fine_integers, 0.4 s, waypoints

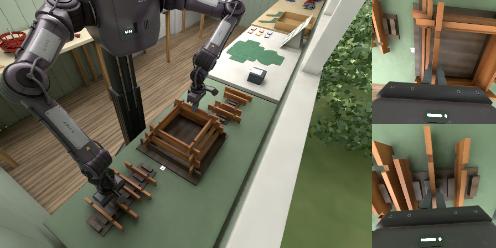R 455 -401 37, 0 0 -100, 24 -97 0, 9. L 381 138 185, 0 0 -100, 24 -97 0, 9. Base. Camera 854 -427 850, -47 50 -73, 69 72 5
45495,-40108,3717,31171,3856,-16,931,38110,13798,18513,-31161,-3816,7,930,0,0,0

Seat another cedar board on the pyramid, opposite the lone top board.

45562,-40187,3819,31224,3858,-41,30,38126,13811,18424,-31153,-4004,68,2227,-22,-14,1
